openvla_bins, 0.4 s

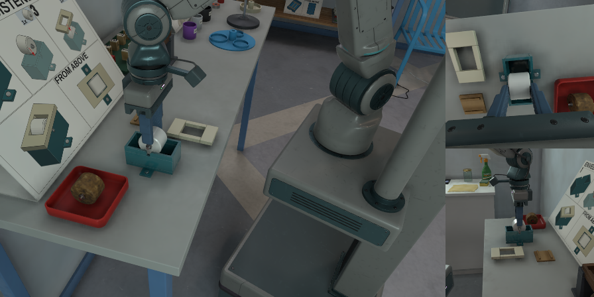R -138 -34 688, -9 75 66, -23 62 -75, 35. Camera 515, 9 -75 -65

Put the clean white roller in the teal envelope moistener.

127 133 133 128 128 128 59
